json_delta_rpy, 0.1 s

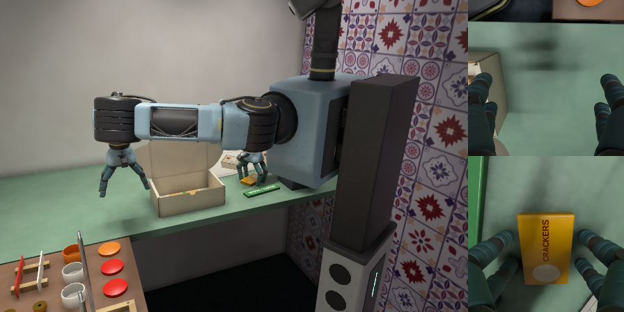R 418 -198 15, 0 0 -100, 100 3 0, 68, tips 19 -42 131, 19 42 131, -19 42 131, -19 -42 131. L 522 304 126, 0 0 -100, 40 92 0, 112, tips 19 66 131, 19 -66 132, -19 -66 131, -19 67 131. Base. Camera -352 768 607, 62 -69 -37, -74 -67 1

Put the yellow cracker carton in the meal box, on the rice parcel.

{"right": {"grip": 0.53, "thumb": {"thumb_x": 0.0, "thumb_y": 6.2, "thumb_z": 0.0}, "index": {"index_x": 0.0, "index_y": -6.4, "index_z": 0.0}, "middle": {"middle_x": 0.0, "middle_y": -6.0, "middle_z": 0.0}, "ring": {"ring_x": 0.0, "ring_y": 6.4, "ring_z": 0.0}}}
